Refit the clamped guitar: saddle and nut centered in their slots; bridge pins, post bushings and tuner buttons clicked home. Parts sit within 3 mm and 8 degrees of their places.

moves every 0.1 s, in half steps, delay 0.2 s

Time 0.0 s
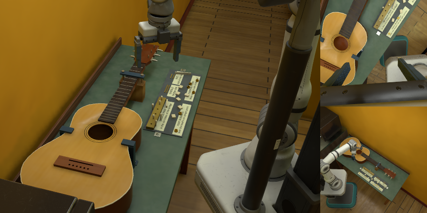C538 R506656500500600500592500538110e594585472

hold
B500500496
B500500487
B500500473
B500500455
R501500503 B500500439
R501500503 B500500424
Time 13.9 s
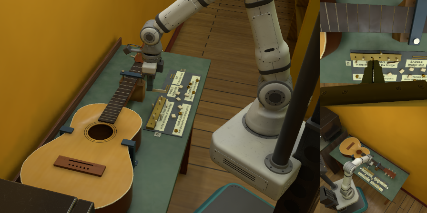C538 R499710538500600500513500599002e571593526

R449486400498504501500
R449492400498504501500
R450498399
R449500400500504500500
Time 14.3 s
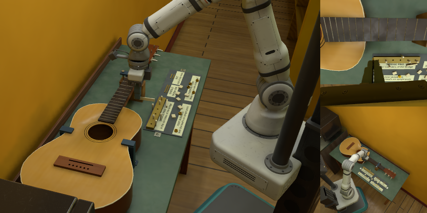C538 R488706518500600500516500599002e565595519

R447500399500504500500
R449500397498504501500
R450500399
R449500400498504501500
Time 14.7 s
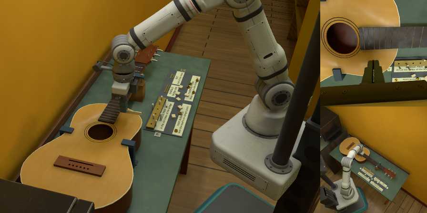C538 R478706497501600500518500598002e556600510

R449498400
R449500397500504500500
R450500399
R449500400498504501500
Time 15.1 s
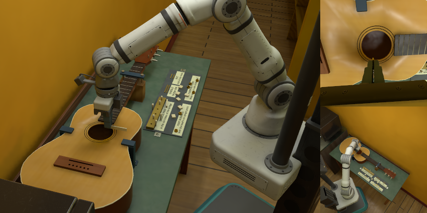C538 R467706476500600500521500598002e547608500

R451498406
R463500427
R476500450500502500500
R489500476
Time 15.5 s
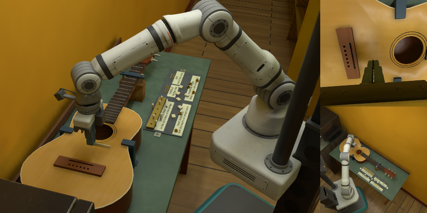C538 R458706456500600500523500597002e539619491

hold
hold
hold
hold
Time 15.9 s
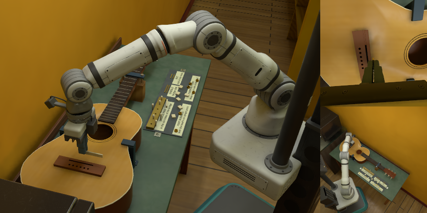C538 R455706452501600500524500597002e537622489

R488508497
R475516492
R464524487
R464524487
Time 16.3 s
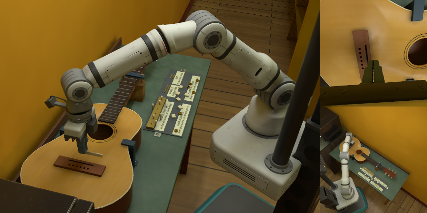C538 R454707451500600500524500597002e535624488

R475522492
R489520496
R499518498
R502518499
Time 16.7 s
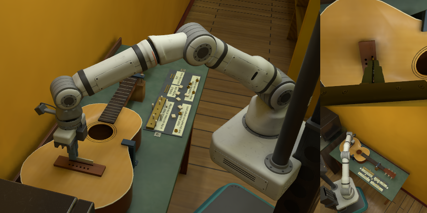C538 R448712449501600500524500597002e531631486

R500516500
hold
hold
R498504501
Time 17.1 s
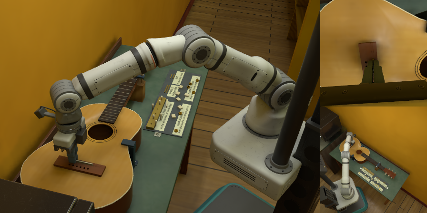C538 R448714449501600500524500597002e530632486

R498500501500500500510
hold
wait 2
R502494499
R504480502
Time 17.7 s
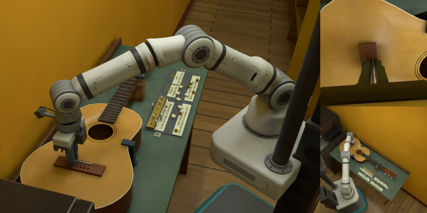C538 R448714449501600500524500597012e530632486

R507466509500500500540
R528470542500498500540
R550484575500496500536
R564492597500494500500
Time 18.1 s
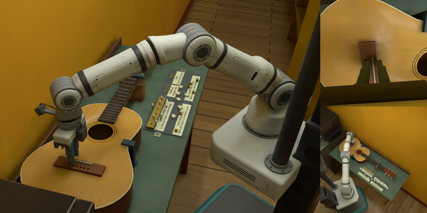C538 R449709451500600499524500597025e533627489

R567496600
R566500599502496499500
R567500600502496499500
R567498600500494500500
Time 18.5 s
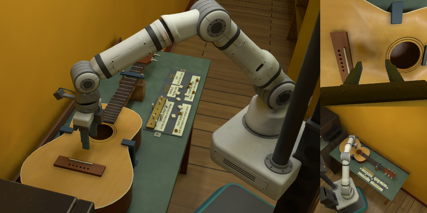C538 R461708470500600499521501598057e544611499

R567500600
R566500599502496499500
R566500599502496499500
R564498600502494499500
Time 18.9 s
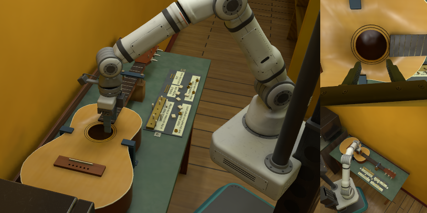C538 R475708490500600499517501598057e555601510

R565498601
R566504599502496499500
R566512599502496499500
R563524595500494500500
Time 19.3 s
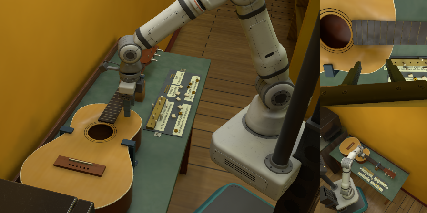C538 R488708511500600499514501599057e566594518

R562534594
R561542592502496499500
R561546592502496499500
R559548591502494499500
